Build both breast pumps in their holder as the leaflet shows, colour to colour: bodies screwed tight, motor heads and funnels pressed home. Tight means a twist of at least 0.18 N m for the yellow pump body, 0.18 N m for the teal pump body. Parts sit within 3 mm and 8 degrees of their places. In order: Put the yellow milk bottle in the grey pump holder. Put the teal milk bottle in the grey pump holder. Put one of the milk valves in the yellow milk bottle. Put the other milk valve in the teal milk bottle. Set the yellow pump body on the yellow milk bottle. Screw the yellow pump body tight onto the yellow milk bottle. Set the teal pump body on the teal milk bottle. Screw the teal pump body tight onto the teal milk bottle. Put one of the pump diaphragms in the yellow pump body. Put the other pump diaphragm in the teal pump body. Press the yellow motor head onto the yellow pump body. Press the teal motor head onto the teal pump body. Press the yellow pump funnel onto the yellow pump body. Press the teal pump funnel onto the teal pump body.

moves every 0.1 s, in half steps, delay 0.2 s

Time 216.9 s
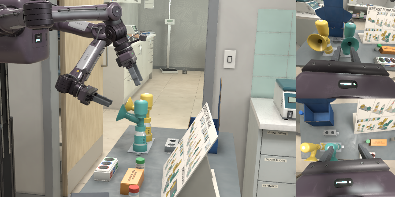C512 R494571651544590497493500400080e407507606 L462600685593534484483500401031e445533749

L484476532e510478527
L490484518e504488516
Le501500513
L497498503
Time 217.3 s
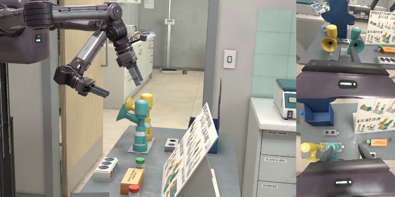C512 R494571652544590497493500400080e407507607 L458593694593534484484499401031e449522754

hold
hold
hold
L497498503
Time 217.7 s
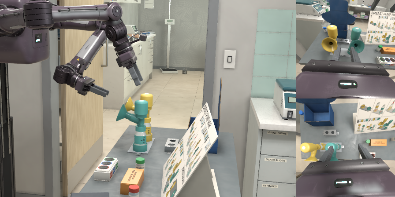C512 R494571651544590497493500400080e407507606 L458593694593534485484500401031e449521755

hold
hold
L497498503499500499540
L497500503499500499540
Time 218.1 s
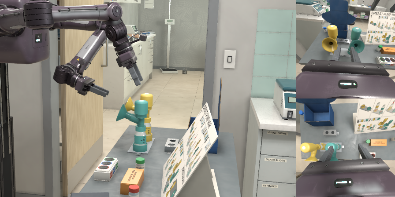C512 R494571651544590497493500400080e407507606 L458593695593534485484500401031e449521755

L497500503500500500540
L497498503500500500540
L497498503500500500540
L497498503500500500540
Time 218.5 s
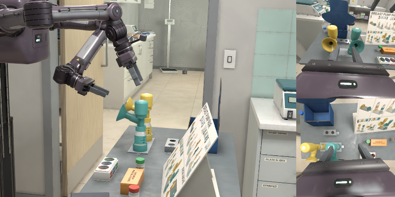C512 R494571651544590497493500400080e407507606 L458593695593534485484499401046e449521754

L499500501500500500533
hold
L499498504
hold
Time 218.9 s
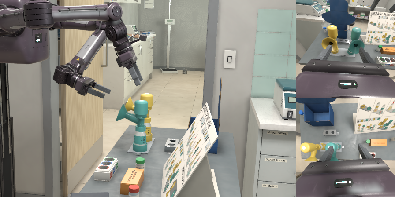C512 R494571651544590497493500400080e407507606 L458593694593534485484499401098e449521754

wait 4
L499500501
hold
hold
hold
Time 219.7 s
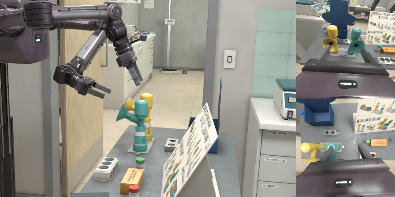C512 R494571651544590497493500400080e407507606 L458593695593534485484499401101e449521754

hold
hold
hold
hold
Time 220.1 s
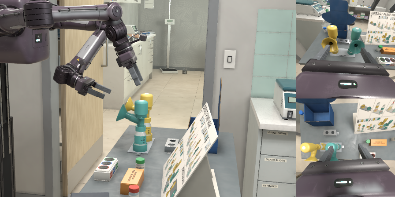C512 R494571651544590497493500400080e407507606 L458593694593534485484499401101e449521754

hold
hold
hold
